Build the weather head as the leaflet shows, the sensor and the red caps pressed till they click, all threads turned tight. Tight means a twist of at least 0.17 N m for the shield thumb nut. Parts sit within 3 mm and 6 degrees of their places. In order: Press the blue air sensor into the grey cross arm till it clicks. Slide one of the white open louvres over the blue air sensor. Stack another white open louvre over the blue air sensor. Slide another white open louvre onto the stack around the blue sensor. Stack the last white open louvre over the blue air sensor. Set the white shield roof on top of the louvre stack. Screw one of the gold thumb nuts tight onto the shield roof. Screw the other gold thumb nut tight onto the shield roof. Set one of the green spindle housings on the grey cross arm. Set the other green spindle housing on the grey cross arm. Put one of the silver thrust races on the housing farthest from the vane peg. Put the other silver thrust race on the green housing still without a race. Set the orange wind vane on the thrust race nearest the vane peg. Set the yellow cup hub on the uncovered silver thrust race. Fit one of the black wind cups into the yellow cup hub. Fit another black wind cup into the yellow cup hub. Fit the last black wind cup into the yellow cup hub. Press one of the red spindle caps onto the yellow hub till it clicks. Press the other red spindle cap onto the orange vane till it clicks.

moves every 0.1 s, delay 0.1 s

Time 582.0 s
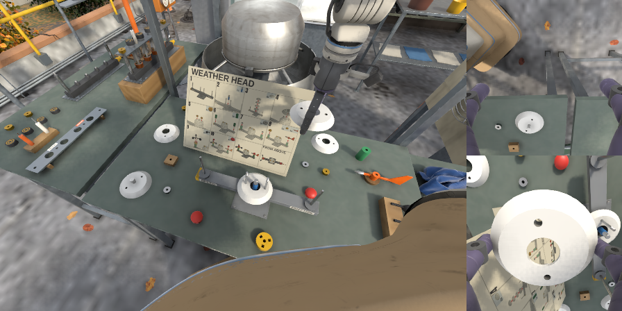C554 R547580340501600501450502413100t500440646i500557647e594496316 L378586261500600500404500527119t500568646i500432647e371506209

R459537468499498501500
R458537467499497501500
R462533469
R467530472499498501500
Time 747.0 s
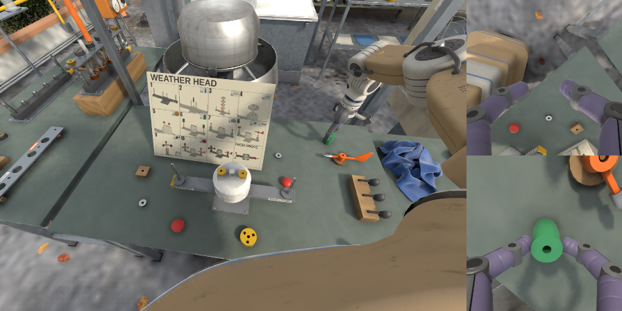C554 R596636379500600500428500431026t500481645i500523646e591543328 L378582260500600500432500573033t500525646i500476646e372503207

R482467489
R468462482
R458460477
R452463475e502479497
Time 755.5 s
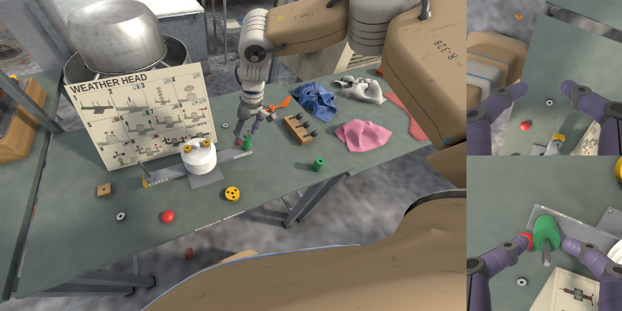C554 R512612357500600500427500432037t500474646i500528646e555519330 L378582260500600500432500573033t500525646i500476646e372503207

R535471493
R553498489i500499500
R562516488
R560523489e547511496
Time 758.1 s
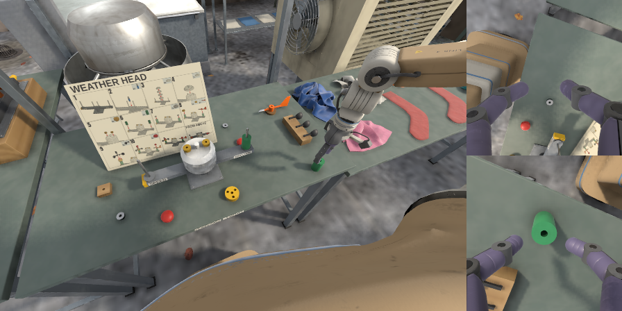C554 R577629346500600500427500432045t500469646i500531646e612532317 L378581260500600500432500573033t500525646i500476646e372502208

R500514498e497510502
R500509498e497506503
R500504499
hold
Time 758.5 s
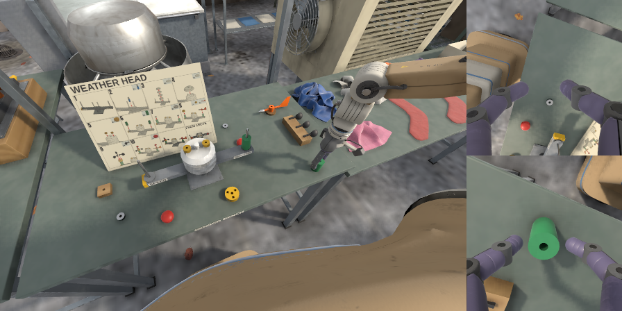C554 R577636346500600500427500432045t500469646i500531646e611536317 L378582260500600500432500573033t500525646i500476646e372503207

hold
Rt500505500i500496500
hold
Rt500505500i500495500
Rt500505500i500496500
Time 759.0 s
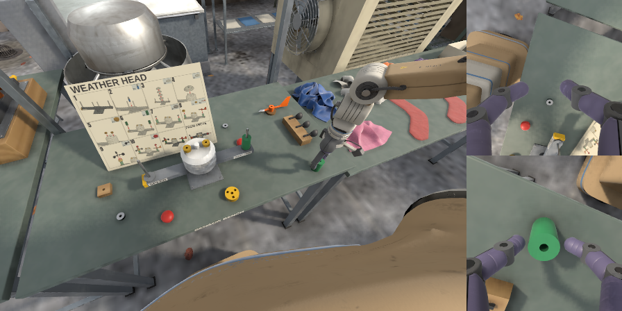C554 R577636346500600500427500432039t500473646i500528646e611536318 L378582260500600500432500573033t500525646i500476646e372503208

Rt500505500i500496500
Rt500505500i500496500
Rt500505500i500496500
Rt500501500i500499500
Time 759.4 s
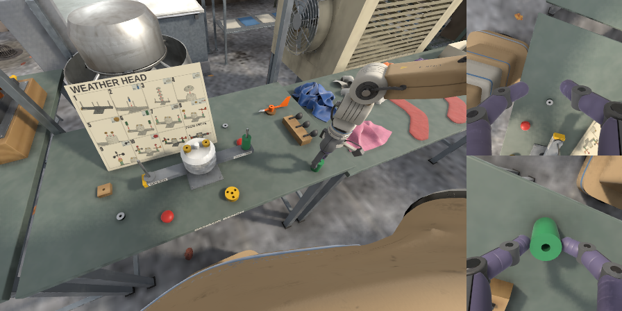C554 R577636346500600500427500432030t500478646i500524646e611536318 L378582260500600500432500573033t500525646i500476646e372503208

Rt500508497i500487496
Rt500516493i500476490
R500497499t500522490i500469486
R498487498
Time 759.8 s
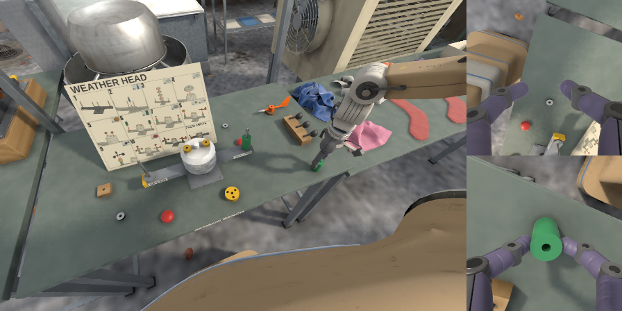C554 R577636346500600500427500432025t500480646i500522646e611536318 L378582260500600500432500573033t500525646i500476646e372503208

R493476497i500470487
R478466494
R462459490
R452458488
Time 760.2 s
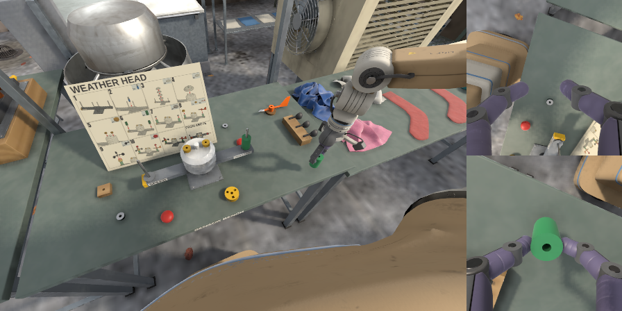C554 R570625345500600501427500432024t500481645i500522646e611533317 L378582260500600500432500573033t500525646i500476646e372503208

R446458487e464470520
R444461486e456461519
R444461486e450463516
R443462486e449463510
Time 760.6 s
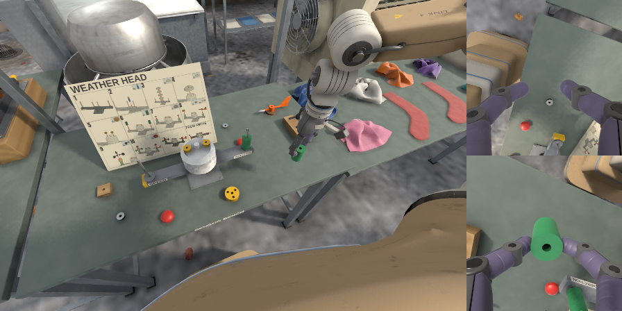C554 R547608339500600501427501432024t500481645i500522646e598521324 L378582260500600500432500573033t500525646i500476646e372503207

R446465486e450467505
R451467487499500500500e455475502
R459472489e462481499
R469479492e471483496
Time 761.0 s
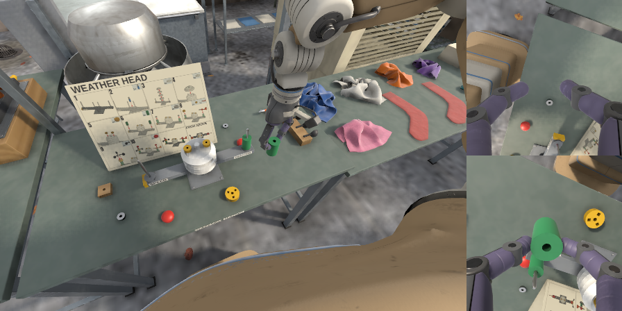C554 R526594333501600501427501432024t500481645i500522646e578507327 L378582260500600500432500573033t500525646i500476646e372503208

R480486495e480485494
R491493497e490491496
hold
hold
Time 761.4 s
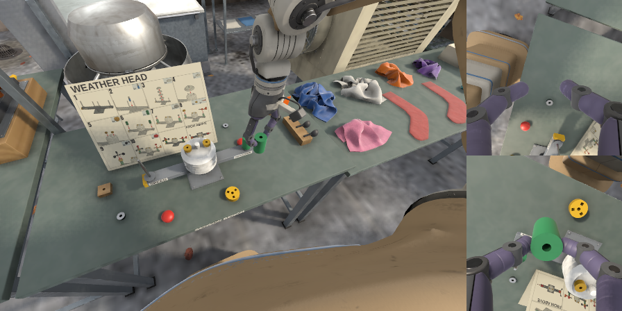C554 R518589331500600500427501432024t500481645i500522646e568501324 L378582260500600500432500573033t500525646i500476646e372503208

hold
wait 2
R502499499
R503499500
hold
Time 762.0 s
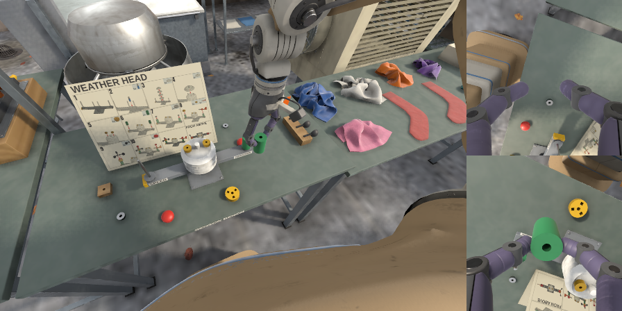C554 R518589331500600500427500432024t500481645i500522646e569501324 L378582260500600500432500573033t500525646i500476646e372503207

hold
hold
hold
B502503507
B505508521
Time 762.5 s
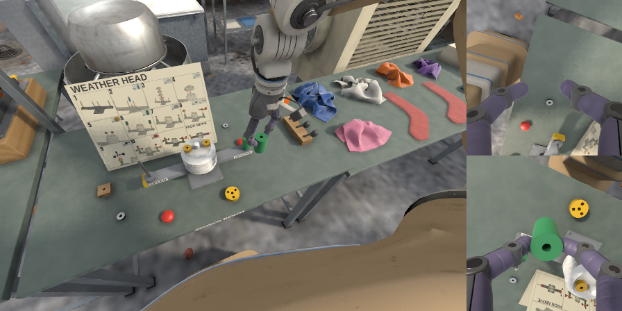C554 R518589332500600500427500432024t500481645i500522646e569501324 L378582260500600500432500573033t500525646i500476646e372503207

B509513536
B512517549
B514521558
B515524566
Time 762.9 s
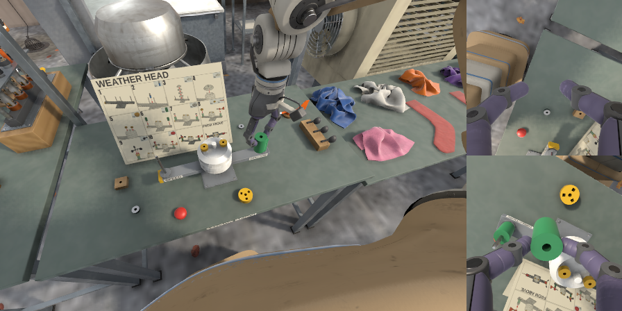C554 R518590332500600500427500432024t500481645i500522646e568501324 L378582260500600500432500573033t500525646i500476646e372502208

R501498497 B516527573
B517527572
B517527571
B516525568
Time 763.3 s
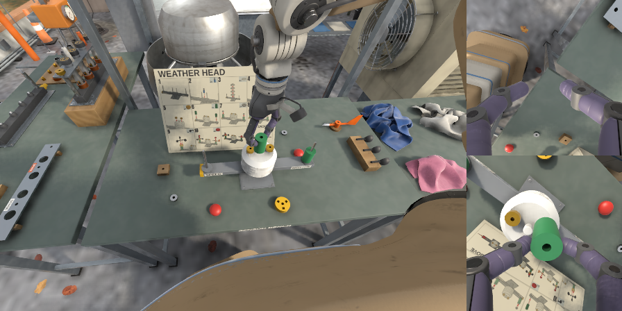C554 R518589331500600500427500432024t500481645i500522646e569500324 L378582260500600500432500573033t500525646i500476646e372503207

B513521558
B511516546
B508512534
B504507519
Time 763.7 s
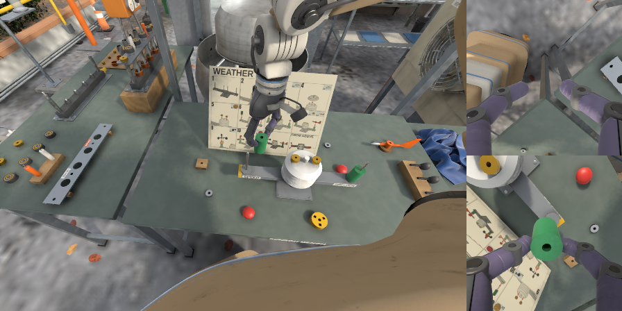C554 R519589331500600500427500432024t500481645i500522646e570500324 L379582260500600500432500573033t500525646i500476646e373503207

hold
hold
hold
hold
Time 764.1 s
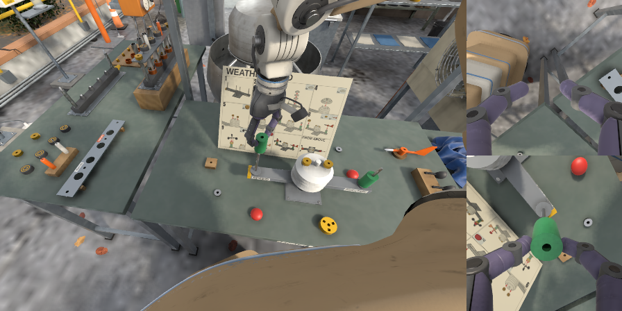C554 R519589331500600500427500432024t500481645i500522646e569501324 L379582260500600500432500573033t500525646i500476646e373502207

hold
hold
hold
hold
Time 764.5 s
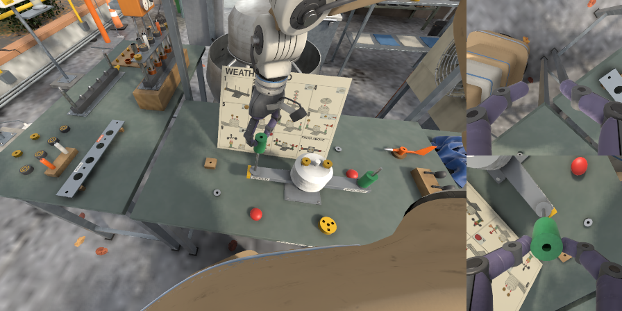C554 R518589331500600500427500432024t500481645i500522646e569501324 L378582260500600500432500573033t500525646i500476646e372503207

R502507501
R502514503
R502511503500499501500
hold
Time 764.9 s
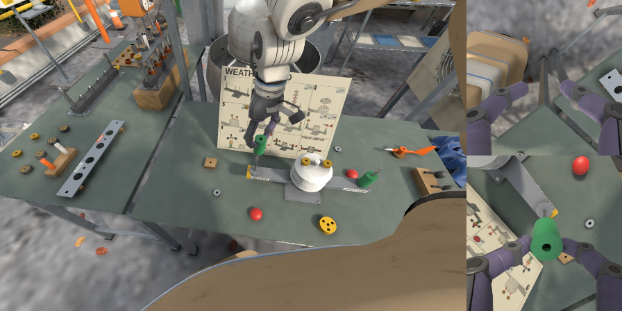C554 R518593332500600500427500432024t500481645i500522646e568503325 L378582260500600500432500573033t500525646i500476646e372503208

R502500499
hold
hold
R500502499
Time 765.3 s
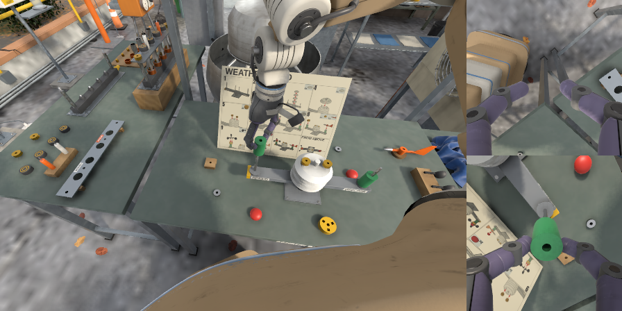C554 R518594332499600500427500431024t500481645i500522646e569503326 L378582260500600500432500573033t500525646i500476646e372503207

R500506499
R501507499
R501507499
R501514498
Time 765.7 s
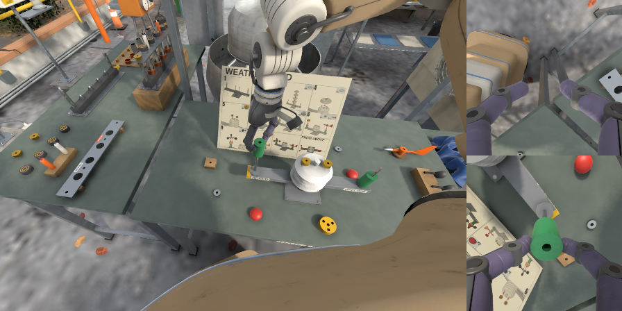C554 R518596332500600500427500431024t500481645i500522646e568505326 L378582260500600500432500573033t500525646i500476646e372503207

R502522499
R502530499
R501534499
R501531499
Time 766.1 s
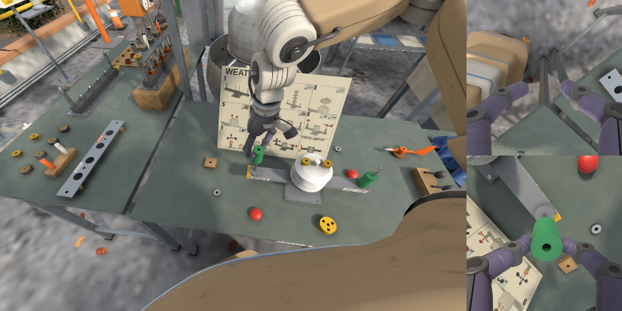C554 R518606332500600500427500431024t500481645i500522646e566511329 L378582260500600500432500573033t500525646i500476646e372503207

R502526499e493515504
R502520499
R501512499
R501505499
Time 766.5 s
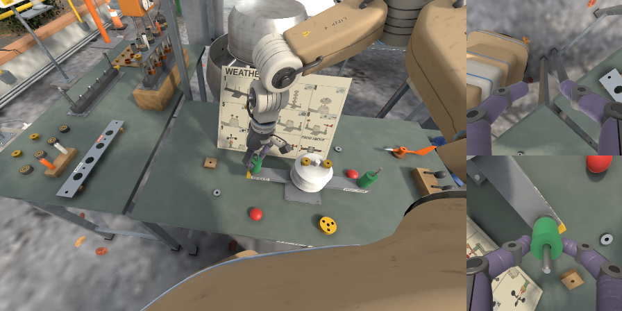C554 R518618332500600500427500431024t500481645i500522646e564518331 L378582260500600500432500573033t500525646i500476646e372503207

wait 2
R501499499t500510497i500484495
Rt500501500i500499500
R501498499t500498500i500502500
R501495499t500496500i500504500
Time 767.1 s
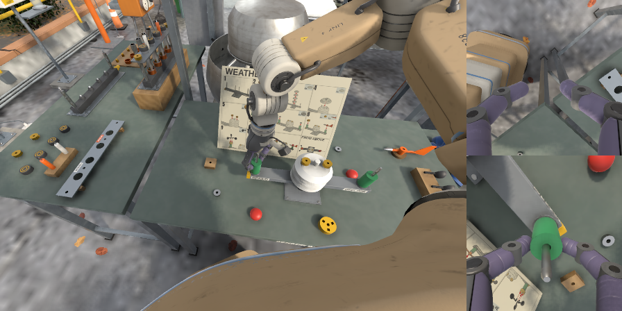C554 R518619332499600500427500431026t500480646i500522646e564519331 L378582260500600500432500573033t500525646i500476646e372503207

R501483499
R501469499
R497455497t500497500
R490451494t500497500
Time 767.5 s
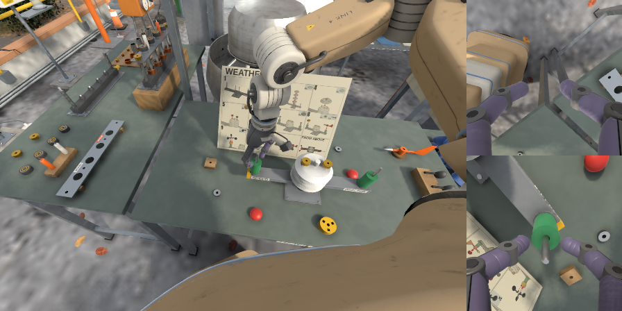C554 R518612332499600500427500431033t500476646i500526646e565515330 L378582260500600500432500573033t500525646i500476646e372503207

R478469489t500497500
R468494485t500498500i500501500
R470506487e466503498
R479507490
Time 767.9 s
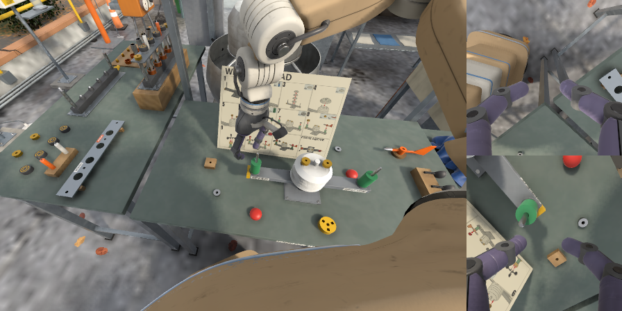C554 R509600328499600500427500431037t500473646i500526646e558508327 L378582260500600500432500573033t500525646i500476646e372503208

R492503495500500500500
R499500498
R502499499
hold
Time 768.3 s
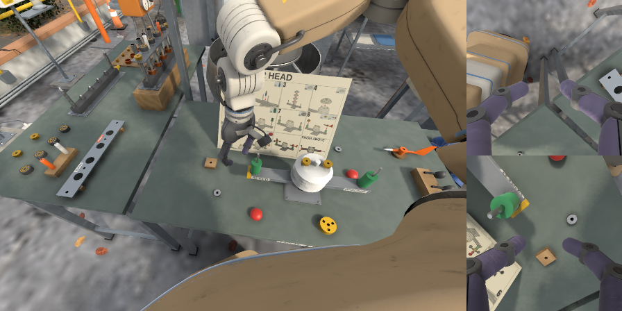C554 R503602326500600500427500431038t500472646i500527646e552508326 L378582260500600500432500573033t500525646i500476646e373503208

Ri500501501
Rt500493503i500507503
Rt500478504i500522504
Rt500466503i500536502
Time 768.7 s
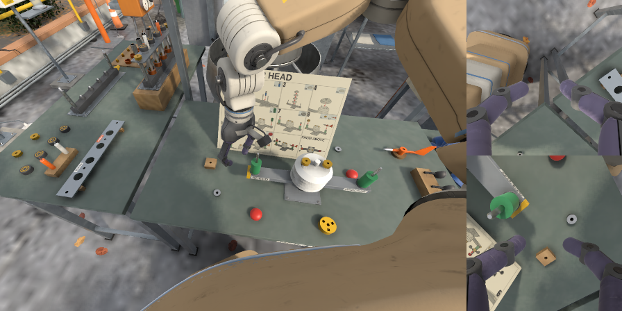C554 R503602326500600500427500431041t500471646i500529647e552508326 L378582260500600500432500573033t500525646i500476646e372503207

Rt500462498i500539498
Ri500528496
Rt500485496
hold
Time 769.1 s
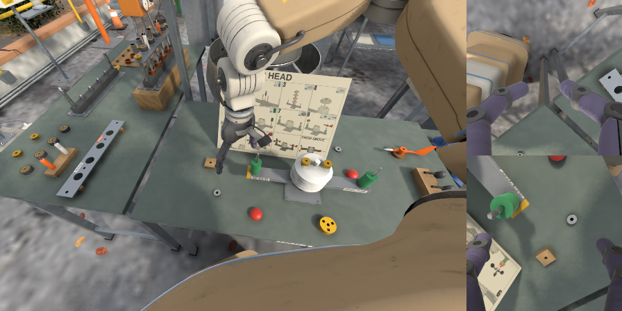C554 R503602326500600500427500431121t500431648i500569648e552508326 L378582260500600500432500573033t500525646i500476646e372503207

hold
hold
R493494496t500506500i500494500
R485492492t500513500i500488500
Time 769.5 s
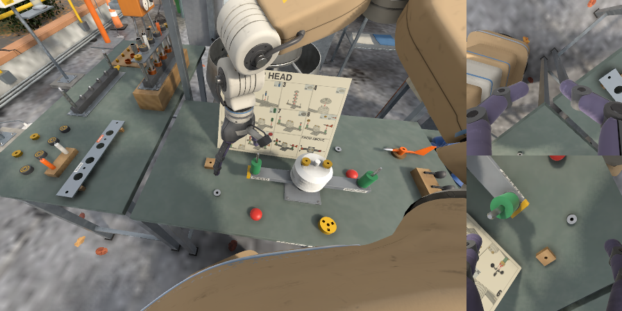C554 R503602326500600500427500431126t500425646i500574647e552508326 L378582260500600500432500573033t500525646i500476646e372503207

R484505491t500513500i500488500
R486521493t500510500i500489500
R489529494t500507500i500489500
R490531495t500505500i500489500
